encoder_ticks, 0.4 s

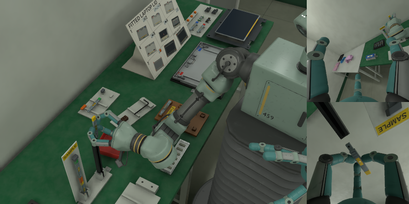R joints 30 21 -18 118 -13 -142 68, 463 -456 1055, 19 -98 -4, 48 6 87, 13, tips 0 -15 131, 16 8 132, -10 4 130. L joints 80 49 -43 144 -139 66 -74, 430 55 1255, 61 -79 -11, -78 -56 -28, 142, tips 0 82 147, 71 -41 147, -71 -41 147. Torso joints 340. Base. Camera 894 127 1881, -54 -44 -72, -63 78 0
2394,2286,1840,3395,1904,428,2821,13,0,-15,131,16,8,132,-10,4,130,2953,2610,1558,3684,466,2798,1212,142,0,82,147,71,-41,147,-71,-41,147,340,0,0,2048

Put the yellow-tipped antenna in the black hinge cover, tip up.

2389,2298,1848,3385,1909,444,2826,0,0,-14,130,10,6,129,-6,4,129,2953,2610,1558,3684,466,2799,1212,142,0,82,147,71,-41,147,-71,-41,147,340,0,0,2048
